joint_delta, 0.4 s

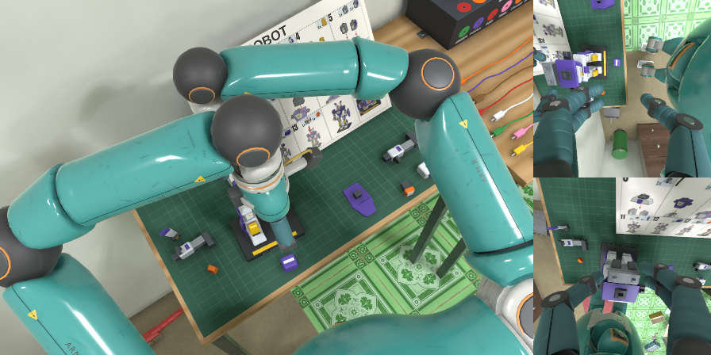R joints 142 34 -76 77 -68 102 -32, 483 47 221, 0 -4 -100, 31 -95 4, 52, tips 0 -35 145, 12 31 146, -12 37 147. L joints 149 54 -65 110 -49 102 -76, 325 35 291, 0 0 -100, -100 -9 0, 51, tips 0 35 145, 12 -34 147, -12 -34 146. Torso joints 353. Base. Camera 64 62 898, 48 -6 -88, -34 -93 -12

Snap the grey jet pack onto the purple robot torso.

R492524520505495514394502t500499500i500504501m500497500 L500500500500500500500501i500500500m500501500 B500500500
